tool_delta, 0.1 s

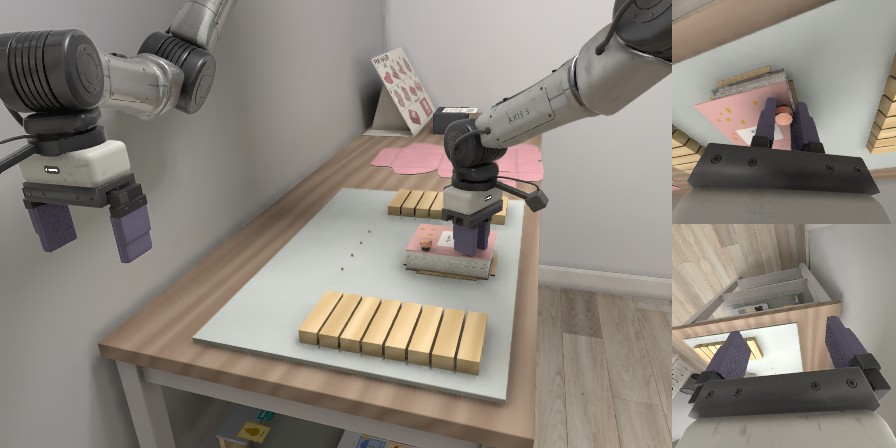R -268 219 491, 0 100 0, -94 0 34, 94. L 203 383 767, 0 100 -1, -74 0 -67, 21. Base. Camera 1224, -2 40 92, 100 6 0

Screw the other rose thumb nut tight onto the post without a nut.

R500500500 L499499503500500500509 B500500500
